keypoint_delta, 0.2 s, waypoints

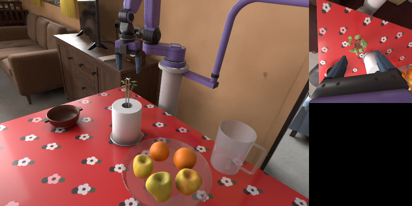R -87 319 821, 7 100 0, 94 -6 -34, 82. Camera 560, 5 51 86, 100 -9 0

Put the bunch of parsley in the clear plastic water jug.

R494513522500501494504499508
